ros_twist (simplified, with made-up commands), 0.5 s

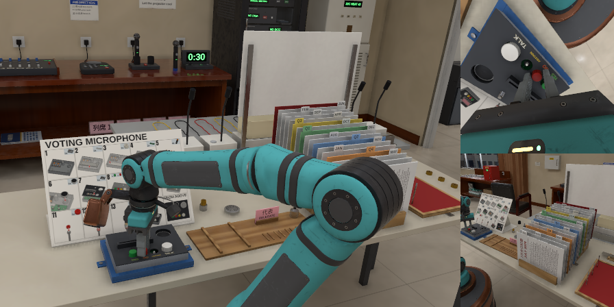R 245 182 59, 0 0 -100, -98 21 0, 24. Base. Camera -781 103 737, 92 -12 -37, -10 -99 7

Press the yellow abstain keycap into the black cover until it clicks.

twist: {linear: {x: 0.003, y: 0.002, z: 0.104}, angular: {x: -0.02, y: 0.01, z: -0.03}}
gripper: {position: 0.024}
cmd_vel: {linear: {x: 0.000, y: 0.000}, angular: {z: 0.000}}
